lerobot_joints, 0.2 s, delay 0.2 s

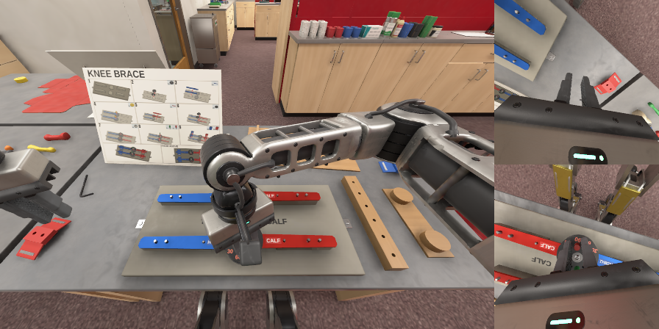R joints 82 9 -91 118 -82 95 -100, 220 0 71, -24 -14 -96, -49 87 0, 19. L joints 113 98 -98 137 -82 101 -116, 259 350 150, 0 0 -100, -39 92 0, 18. Torso joints 335. Base. Head 0 47. Camera 120 0 428, 68 0 -73, 0 -100 0
{"right_j1.pos": 81.7, "right_j2.pos": 9.3, "right_j3.pos": -91.0, "right_j4.pos": 117.9, "right_j5.pos": -82.3, "right_j6.pos": 94.8, "right_j7.pos": -99.8, "right_grip.pos": 17, "left_j1.pos": 112.6, "left_j2.pos": 97.8, "left_j3.pos": -98.5, "left_j4.pos": 137.5, "left_j5.pos": -81.6, "left_j6.pos": 101.4, "left_j7.pos": -116.2, "left_grip.pos": 17, "t1.pos": 335.4, "forward.pos": 0.0, "left.pos": 0.0, "turn_left.pos": 0.0, "pan.pos": 0.0, "tilt.pos": 47.0}

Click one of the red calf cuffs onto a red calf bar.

{"right_j1.pos": 83.5, "right_j2.pos": 9.2, "right_j3.pos": -88.6, "right_j4.pos": 118.3, "right_j5.pos": -79.4, "right_j6.pos": 96.2, "right_j7.pos": -99.1, "right_grip.pos": 17, "left_j1.pos": 110.6, "left_j2.pos": 100.0, "left_j3.pos": -98.3, "left_j4.pos": 135.9, "left_j5.pos": -83.8, "left_j6.pos": 100.6, "left_j7.pos": -106.4, "left_grip.pos": 65, "t1.pos": 335.5, "forward.pos": 0.0, "left.pos": 0.0, "turn_left.pos": 0.0, "pan.pos": 0.0, "tilt.pos": 47.0}
